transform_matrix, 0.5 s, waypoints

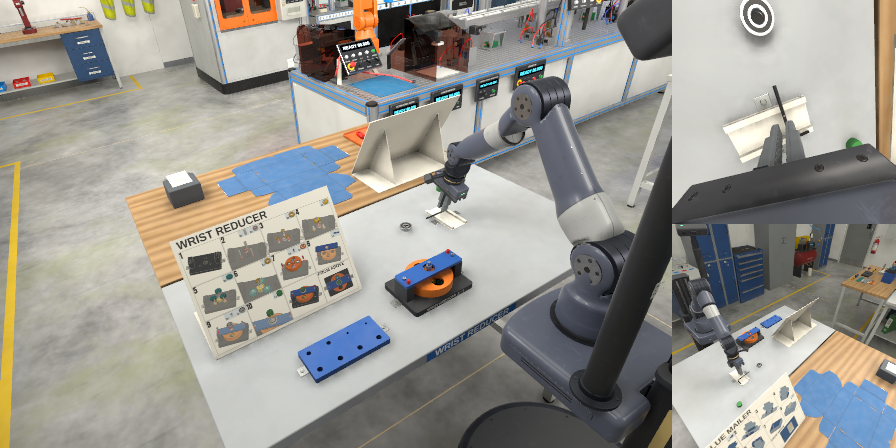R 630 -66 46, 29 0 -96, 96 2 29, 8. Base. Camera -298 797 834, 74 -37 -56, -49 -87 -8
matrix: -0.019 0.956 0.292 0.630 1.000 0.022 -0.004 -0.066 -0.011 0.292 -0.956 0.046; gripper: 0.008
base: 0.000 0.000 0.000

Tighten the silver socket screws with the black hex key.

matrix: -0.020 0.955 0.297 0.638 1.000 0.022 -0.004 -0.063 -0.010 0.297 -0.955 0.029; gripper: 0.009
